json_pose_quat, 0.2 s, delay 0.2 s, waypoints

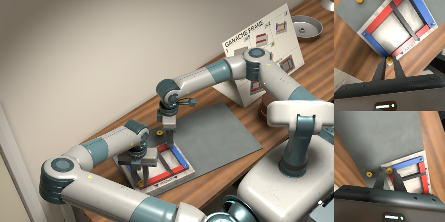R 602 -61 65, 0 0 -100, -74 67 0, 24. L 531 142 65, 0 0 -100, -74 -67 0, 25. Base. Camera -298 698 1413, 54 -45 -71, -67 -75 -3
{"right": {"position": [0.602, -0.061, 0.065], "rotation": [0.002, -0.404, 0.915, 0.002], "gripper": 0.024}, "left": {"position": [0.531, 0.142, 0.065], "rotation": [0.001, 0.914, -0.405, -0.001], "gripper": 0.025}, "base": [0.000, 0.000, 0.000]}

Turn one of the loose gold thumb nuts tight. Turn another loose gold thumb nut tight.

{"right": {"position": [0.602, -0.062, 0.065], "rotation": [0.003, 0.130, 0.991, 0.001], "gripper": 0.019}, "left": {"position": [0.531, 0.143, 0.065], "rotation": [0.001, 0.571, -0.821, -0.002], "gripper": 0.019}}
